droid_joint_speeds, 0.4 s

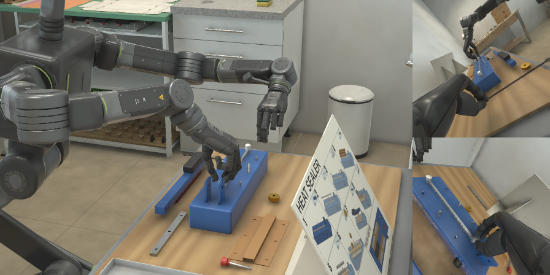R joints 121 57 -111 114 70 -58 54, 536 -220 112, 0 0 -100, 98 20 0, 6, tips 15 35 124, 24 56 125, 6 57 125, -10 40 65, -21 39 59. L joints 81 26 -57 49 120 -87 -81, 603 119 69, -6 -37 -93, 15 91 -38, 0, tips 13 -42 124, 24 -48 125, 6 -53 124, -10 -42 60, -22 -41 54. Torso joints 173. Base. Camera 736 -1506 753, -16 91 -39, 98 17 -1

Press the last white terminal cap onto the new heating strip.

[-0.01, 0.00, 0.00, 0.00, -0.02, 0.01, 0.01, 1.00, 0.000, 0.013, 0.000, -0.002, -0.010, 0.000, 0.000, -0.014, 0.000, 0.000, 0.000, 0.000, 0.000, 0.000, 0.000, 0.00, 0.00, 0.00, 0.00, 0.00, 0.00, 0.00, 1.00, 0.000, 0.000, 0.000, 0.000, 0.000, 0.000, 0.000, 0.000, 0.000, 0.000, 0.000, 0.000, 0.000, 0.000, 0.000, 0.000, 0.000, 0.000, 0.000]
